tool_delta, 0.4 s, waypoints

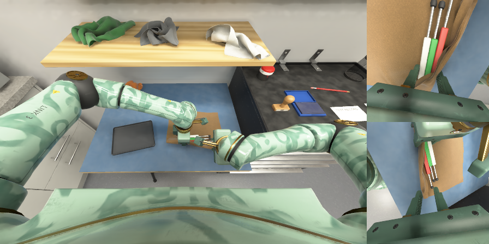R 128 476 188, -1 91 42, 0 -43 91, 29. L 2 546 244, 0 100 0, 0 0 -100, 42. Base. Head 0 58. Camera 1382, 0 85 53, 100 0 0

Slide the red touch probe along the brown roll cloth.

L500500500500500500495 B500500500
